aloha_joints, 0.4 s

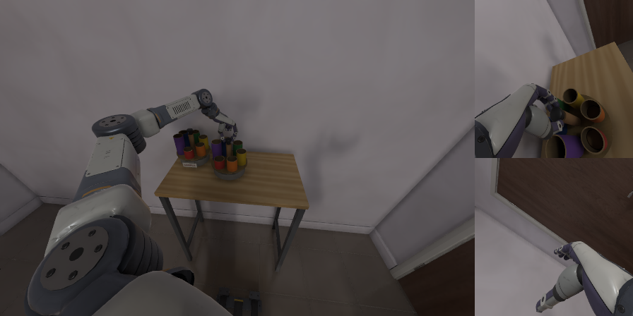R joints 28 36 -13 143 -7 -76 131, 536 -244 412, 88 47 11, 46 -89 5, 96, tips 15 -12 123, 21 106 124, 4 106 125, -13 107 122, -28 104 102. L joints 97 71 -95 65 113 -63 -39, 598 531 197, -1 1 -100, -88 47 1, 25, tips 16 -28 124, 24 -68 125, 6 -67 125, -10 -40 61, -21 -40 55. Torso joints 701. Head 41 37. Camera 116 57 587, 61 52 -60, 65 -76 0
[1.701, 1.238, -1.658, 1.140, 1.971, -1.100, -0.676, 0.26, 0.016, -0.028, 0.124, 0.024, -0.068, 0.125, 0.006, -0.067, 0.125, -0.010, -0.040, 0.061, -0.021, -0.040, 0.055, 0.491, 0.634, -0.220, 2.493, -0.121, -1.325, 2.278, 1.00, 0.015, -0.012, 0.123, 0.021, 0.106, 0.124, 0.004, 0.106, 0.125, -0.013, 0.107, 0.122, -0.028, 0.104, 0.102, 0.701, 0.708, 0.645]

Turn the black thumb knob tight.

[1.624, 0.983, -1.544, 0.624, 2.164, -1.560, -1.457, 0.11, 0.017, -0.046, 0.119, 0.023, -0.059, 0.123, 0.006, -0.059, 0.122, -0.010, -0.041, 0.058, -0.021, -0.041, 0.052, 0.490, 0.634, -0.220, 2.492, -0.121, -1.323, 2.279, 1.00, 0.015, -0.012, 0.123, 0.021, 0.106, 0.124, 0.004, 0.106, 0.125, -0.013, 0.107, 0.122, -0.028, 0.104, 0.102, 0.701, 0.708, 0.645]
